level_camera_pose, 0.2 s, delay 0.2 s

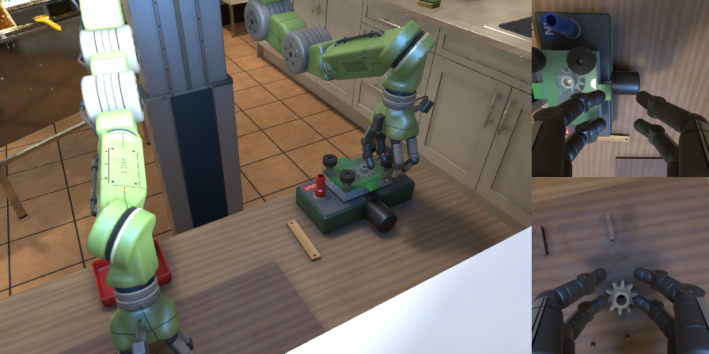R -179 626 299, 10 93 -36, -96 0 -28, 30, tips 18 -23 147, 18 23 147, -18 23 147, -18 -23 147. L 234 524 695, 0 100 0, 45 0 -89, 34, tips 18 25 147, 18 -25 147, -18 -25 147, -18 25 147. Base. Camera 1548, -2 61 79, 100 3 0
R455657325510593464404500472030t500500500i500500500m500500500r500500500 L559631424500600500545500411034t500500500i500500500m500500500r500500500 B500500500

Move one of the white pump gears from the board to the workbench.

R455659325510593464404500472029t500501500i500499500m500499500r500501500 Lt500500501i500499500m500499500r500501500
